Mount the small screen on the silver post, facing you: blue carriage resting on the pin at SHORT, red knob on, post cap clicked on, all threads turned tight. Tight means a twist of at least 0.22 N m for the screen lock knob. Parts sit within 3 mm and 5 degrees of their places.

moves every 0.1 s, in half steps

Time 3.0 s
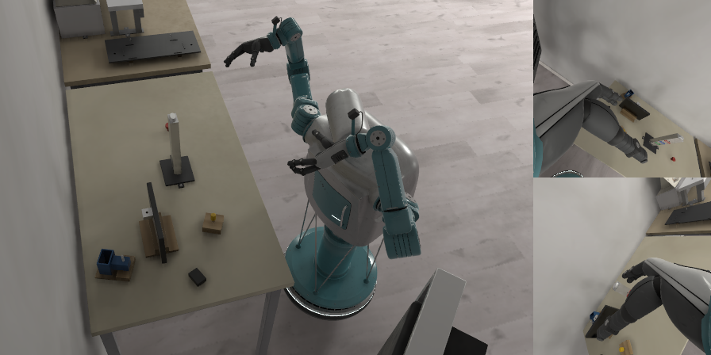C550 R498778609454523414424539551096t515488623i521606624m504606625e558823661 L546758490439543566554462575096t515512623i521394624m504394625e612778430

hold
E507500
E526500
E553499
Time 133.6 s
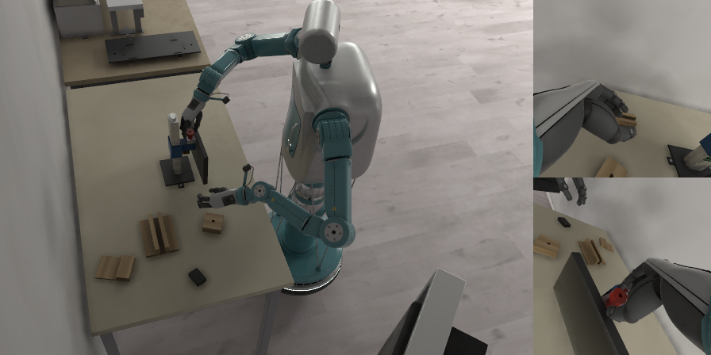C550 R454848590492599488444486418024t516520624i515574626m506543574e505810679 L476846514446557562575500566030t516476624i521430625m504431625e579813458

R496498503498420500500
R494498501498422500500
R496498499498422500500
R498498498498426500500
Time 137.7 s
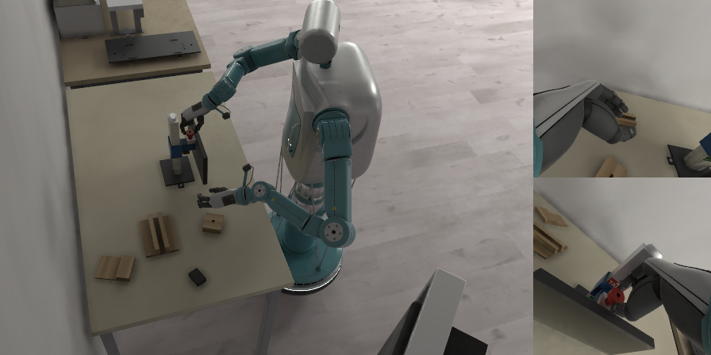C550 R453848590485599496403485479012t512528624i518565625m506545563e505818668 L476846514446557561575500566030t516476624i521430625m504431625e579813458

R501500496500528500500t513532487i503472488
R501500496500512502500
Rt515533486i504473488
R499500496500502500500
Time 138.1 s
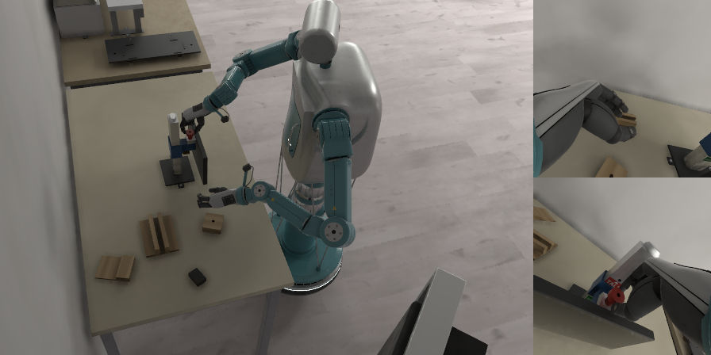C550 R454848590484599498402484487011t512528623i515565625m506545563e504819664 L476846514446557561575500566030t516476624i521430625m504431625e579813458

hold
hold
Rt508517495i502486496
R499500496500504500500t499500500i500500501
Rt500499500i500501500
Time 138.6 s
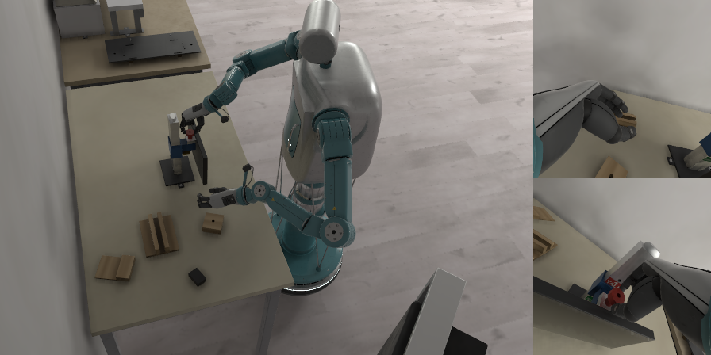C550 R454848590484599498402484488014t510526624i515566625m506545563e504819663 L476846514446557561575500566030t516476624i521430625m504431625e579813458

R499500496500504500500t501499500i500501500
Rt502499499i500502499
R502500498500498500500t503499500i500503500e496494503
R502500500500476500500t505494500i500507500m500499504e501484530
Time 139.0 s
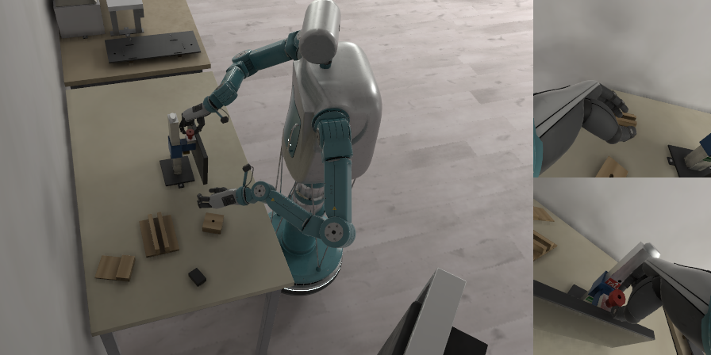C550 R454848589484599498402484486018t510523623i515568625m506545563e504819663 L476846514446557562575500566030t516476624i521430625m504431625e579813458

R498502502500446500500t506494501i500505501m500500506
R499504504500420498500t505495501m500500506
R499502504500404498500t502499500i500501500m500500506
R499500504500408500500t500501500i500501500m500499505
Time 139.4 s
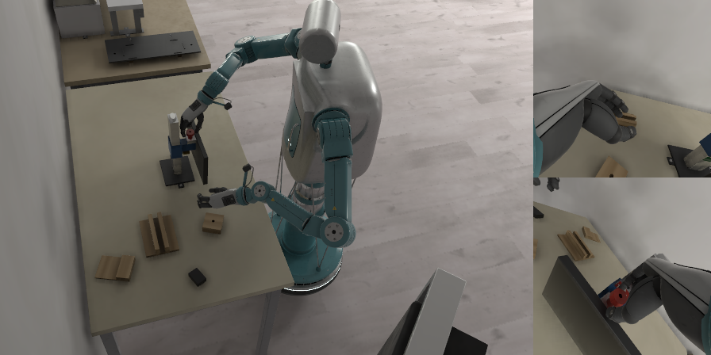C550 R454848589489599490427485433025t516518624i515573625m506544571e505811676 L476846514446557562575500566030t516476624i521430625m504431625e579813458

R497498505498418500500t499502500m500500502
R496498503498422498500m500500502
R494498503500424500500t500501500
R494500501500426500500
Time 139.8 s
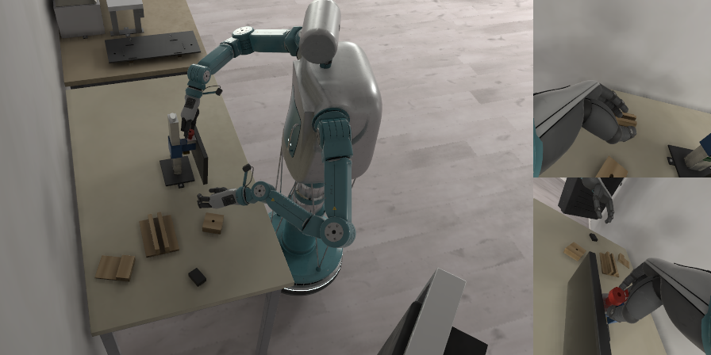C550 R453848590496599486475485404024t515519624i515574626m506543573e502803679 L476846514446557561575500566030t516476624i521430625m504431625e579813458

R498500498500426500500m500500501
R500498498498428500500
R500498498498444500500t500505500i500494500
R500498500500472500500
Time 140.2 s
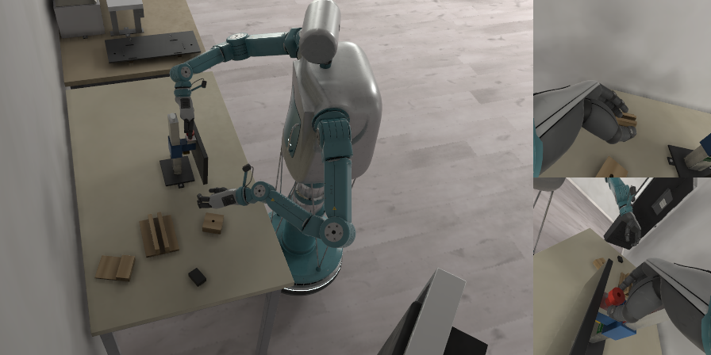C550 R453848589503599484519484403020t515522624i515571626m506543574e496803668 L475846514446557561575500566030t516476624i521430625m504431625e579813458

R502500500500494500500i500494500
Rt500504500i500494500
R500500502500504500500t500501500i500494500
Rt501509498i502489497m500500499
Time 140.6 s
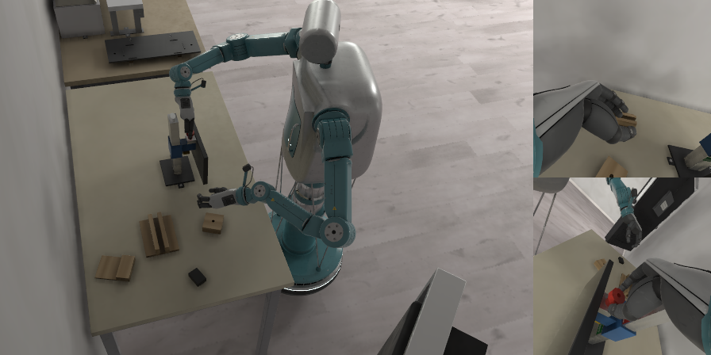C550 R453848590503599484518484403016t515524624i515567626m506543574e496803668 L476846514446557562575500566030t516476624i521430625m504431625e579813458

Rt502520495i503480493m500500497
R500502500500502500500t503529489i505470487
R500500500500508500500t503531488i505469486m500500497
R502500502500520500500t503532488i505468486m500500497
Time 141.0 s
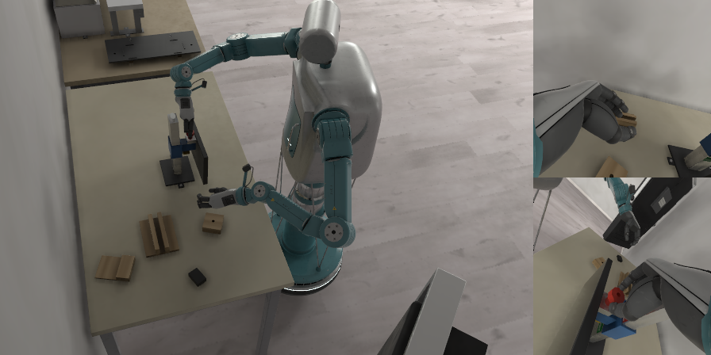C550 R453848590502599485514484402013t515527624i517566625m506543571e496803669 L475846514446557562575500566030t516476624i521430625m504431625e579813458

R502500502500530500500m500500497
R502500502500532500500m500500497
R500500500500526500500t505529489i504470487m500500497
Rt506522493i502477491m500500497
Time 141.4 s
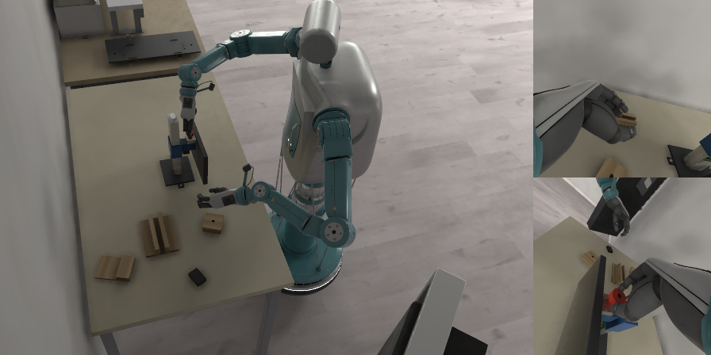C550 R454848590499599485494485401012t511527624i516565625m507544567e499803674 L476846514446557562575500566030t516476624i521430625m504431625e579813458

Rt507516496i501484495m500500497
R498500500t509520495i503481494m500500497
Rt509524493i504478492m500501498
R498500500t509527491i504475491
Rt509530489i504472488m500501499
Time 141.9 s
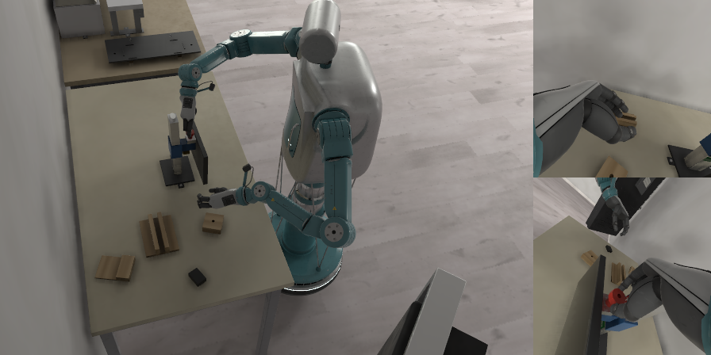C550 R453848590499599485494485401013t512526624i517565625m507544563e499803675 L476846514446557562575500566030t516476624i521430625m504431625e579813458

R500500500500510500500t509533487i504469486
R500500500500528500500t510533487e508490523
R500500500500542500500
R500500500500548500500
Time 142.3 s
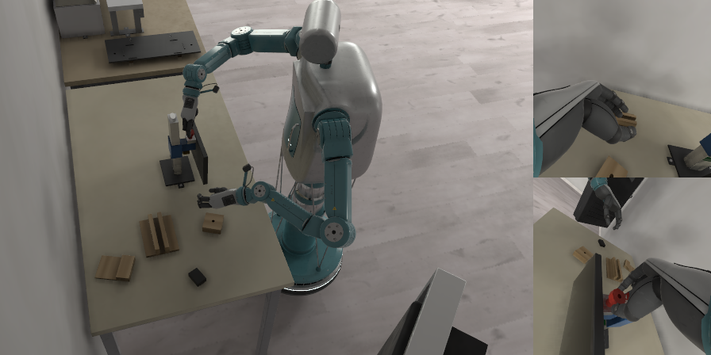C550 R454848590496599486477485404012t510527624i517564625m507545563e500802678 L476846514446557562575500566030t516476624i521430625m504431625e579813458

R500500500498540500500
R500500500498522500500t515533487
hold
Rt518533487
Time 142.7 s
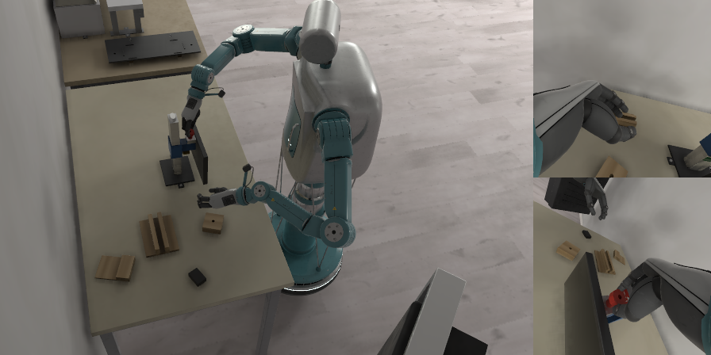C550 R454848589493599486460484410012t507527623i517564625m507545563e502802680 L476846514446557562575500566030t516476624i521430625m504431625e579813458

hold
hold
Rt511519495i501483494
R498500500500504500500t501502500i500498500
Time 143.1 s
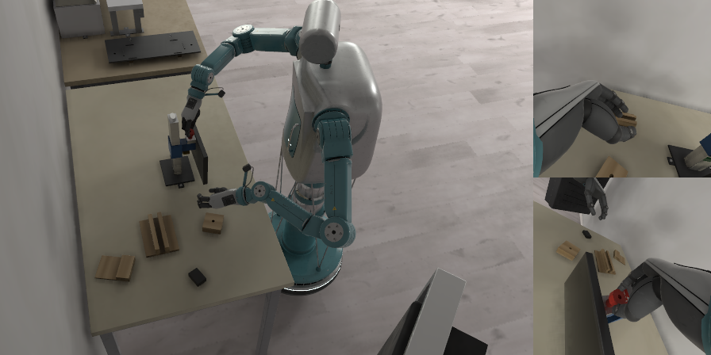C550 R454848589493599486460484409012t508527624i517564625m507545563e502802680 L476846514446557562575500566030t516476624i521430625m504431625e579813458

Rt500499500i500501500
R498500502500504500500t500499500i500502500
R500500502500504498500t501499500i500502500
R500500500500500498500t500498500i500502500
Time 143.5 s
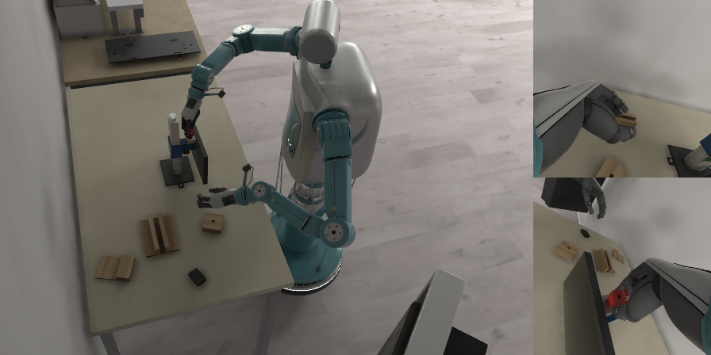C550 R453848590494599486458485411016t507525624i518567625m507545563e502802680 L476846514446557562575500566030t516476624i521430625m504431625e579813458

R500502500500484500500t503493500i499507500m500499504
R498502500500466500500t505494501i498508500m500499506
R498500500500450500500t506497501i498505500m500500507
R498498500500442500500m500500506
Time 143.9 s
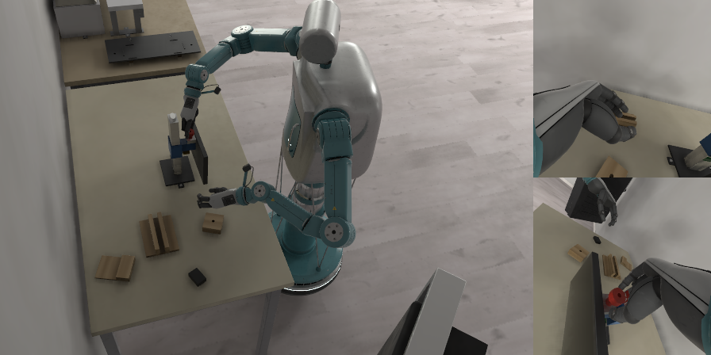C550 R453848590497599485479485403025t512519624i516574626m507544568e500801678 L476846514446557561575500566030t516476624i521430625m504431625e579813458

R500500498498444500500t503501500m500500505
R500498498498454500500t502505500i500497500m500500504
R500500500500476500500t502506500i500495500
Ri500495500
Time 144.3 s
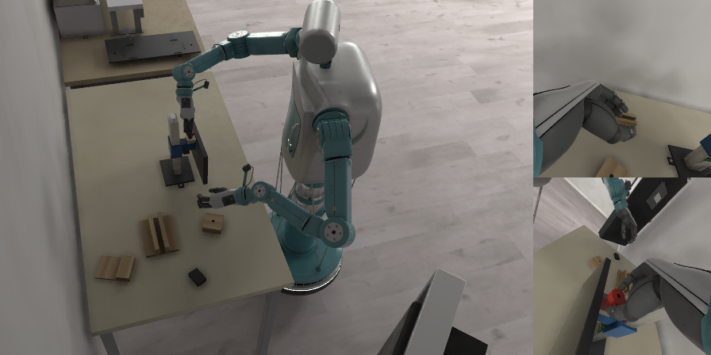C550 R453848590502599484510484402020t515523625i515572626m507544574e497802671 L475846514446557561575500566030t516476624i521430625m504431625e579813458

Rt501505500i500495500
R500500498500502500500t500499500i500495500
Rt500501500i500498500
R500500500500504500500t501514496i501488496m500500499
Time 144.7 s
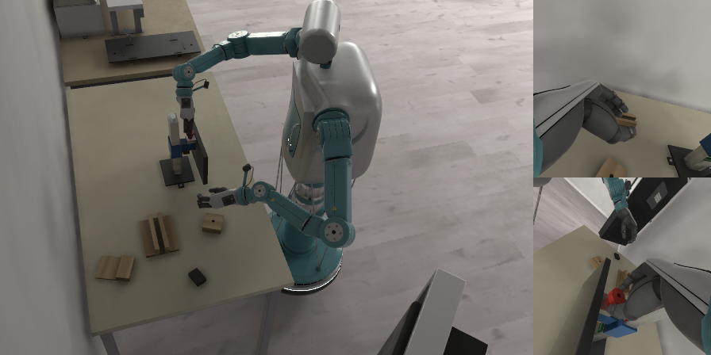C550 R453848590502599484510484402017t515523625i515568626m507544574e497802671 L476846514446557562575500566030t516476624i521430625m504431625e579813458

Rt502528491i503477491m500500497
R500500500500504500500t504535487i505470487
R502500500500514500500t504533487m500500497
R502500500500526500500i505470487m500500497
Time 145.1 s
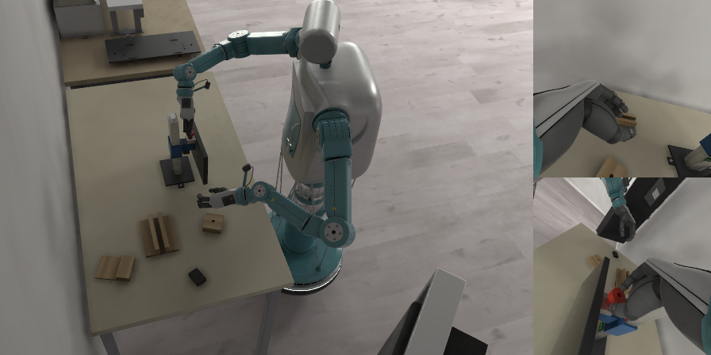C550 R453848590501599484504484401013t514527624i515566625m507544571e498802672 L475846514446557562575500566030t516476624i521430625m504431625e579813458

R502500500500532500500t505530489i505473489m500500497
R502498500500532500500t505525492i503477492m500500497
R504500499500520500500t506527490i501474489m500500497
R502500500t507531488i501471488m500500497
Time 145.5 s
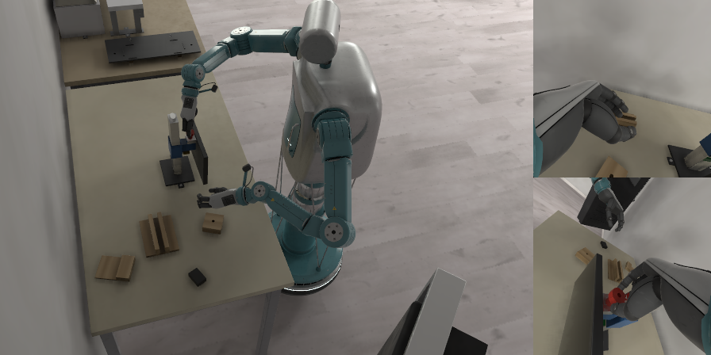C550 R453848590498599485484485403012t512527624i518566625m507544567e500801677 L476846514446557562575500566030t516476624i521430625m504431625e579813458

Rt508528490i501474490m500500497
Rt508529489i500472488m500500497
Rt508526491i501476491
Rt509529489i501472489m500501498
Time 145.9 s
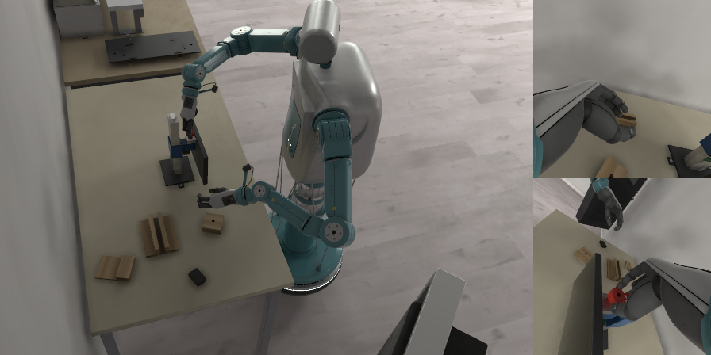C550 R453848590497599485483485403012t513527624i521566625m507544564e500801677 L475846514446557562575500566030t516476624i521430625m504431625e579813458

R504500499500502500500t508532487i499469486
R502500500500518500500t509529489i501472489e504490514
R504500499500536500500t509532487i500469486
R502500500500546500500t511532487i502470487
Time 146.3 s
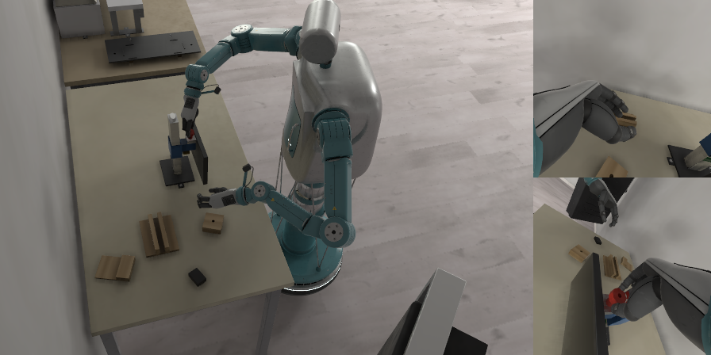C550 R454848590496599486471485406012t510528624i516565625m507545562e501800679 L476846514445557562575500566030t516476624i521430625m504431625e579813458

R500498500498544500500t514532487i505471488
R498498500498528500500t516532487
hold
R498498500500504500500
